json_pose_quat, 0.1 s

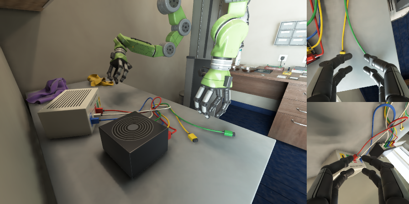R 515 -161 143, 54 52 -67, -30 86 42, 18, tips 18 -17 146, 18 17 147, -18 17 147, -18 -17 146. L 419 291 88, 10 -2 -100, -91 40 -10, 27, tips 18 21 146, 18 -21 146, -18 -21 147, -18 22 147. Base. Camera 858 468 325, -63 -66 -41, -72 69 -2
{"right": {"position": [0.515, -0.161, 0.143], "rotation": [0.318, -0.076, 0.909, 0.257], "gripper": 0.018, "thumb": [0.018, -0.017, 0.146], "index": [0.018, 0.017, 0.147], "middle": [-0.018, 0.017, 0.147], "ring": [-0.018, -0.017, 0.146]}, "left": {"position": [0.419, 0.291, 0.088], "rotation": [0.033, -0.547, 0.835, -0.036], "gripper": 0.027, "thumb": [0.018, 0.021, 0.146], "index": [0.018, -0.021, 0.146], "middle": [-0.018, -0.021, 0.147], "ring": [-0.018, 0.022, 0.147]}, "base": [0.000, 0.000, 0.000]}

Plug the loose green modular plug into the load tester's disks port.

{"right": {"position": [0.514, -0.161, 0.143], "thumb": [0.018, -0.018, 0.146], "ring": [-0.018, -0.018, 0.147]}, "left": {"position": [0.406, 0.314, 0.080], "rotation": [0.026, -0.639, 0.769, -0.011], "gripper": 0.026, "ring": [-0.018, 0.022, 0.146]}}
